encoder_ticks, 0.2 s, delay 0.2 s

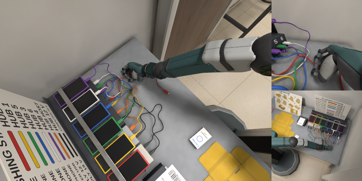R joints -27 94 51 -15 52, 712 369 -4, 13 60 -79, 98 -22 0, 0, tips 19 36 106, 23 49 107, 6 44 67. Torso joints 814. Base. Camera 415 501 719, 27 -16 -95, -64 -77 -5
1744,3116,2623,1873,2645,0,19,36,106,23,49,107,6,44,67,814,0,0,2048

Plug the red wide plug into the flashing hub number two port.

1748,3086,2666,1859,2642,0,19,39,105,21,45,106,6,45,63,814,0,0,2048
